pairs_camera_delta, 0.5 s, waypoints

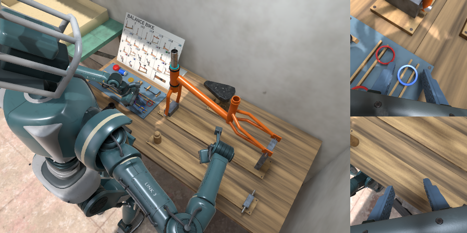R 138 162 993, -5 23 97, 99 -11 8, 54. L -180 -50 1345, 55 61 58, -29 78 -55, 49. Base. Camera 1106, 0 -57 -82

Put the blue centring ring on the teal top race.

L: position x=+0 y=+0 z=+0 grip=-19 | base forward=+0 left=+0 turn_left=+0.0
